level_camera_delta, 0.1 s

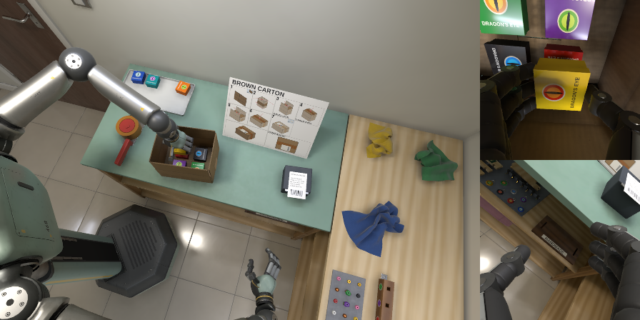R 79 1134 9, -1 56 83, 83 -46 32, 70, tips 0 -45 145, 23 43 147, 0 43 146, -23 43 147. L -267 1124 479, 1 99 12, -99 -1 14, 52, tips 0 36 145, 23 -34 146, 0 -34 146, -23 -34 146. Base. Camera 1224, 0 94 35, 100 0 0

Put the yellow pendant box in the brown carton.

R500501498500500500501t500500500i500500500m500500500r500500500 L499522499500500499485t500491498i500505499m500506499r500504500 B500500500
